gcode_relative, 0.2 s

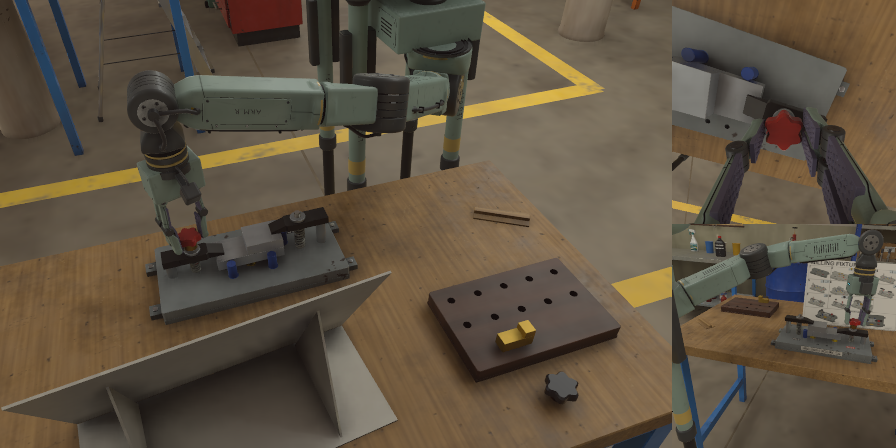R 461 -598 118, 0 0 -100, 26 -97 0, 40. Base. Camera 1218 -601 731, -72 26 -65, 36 93 -2

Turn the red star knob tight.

G91 G1 X-0.6 Y-0.9 Z-0.1 A0.0 B0.0 C-24.6 S28.8
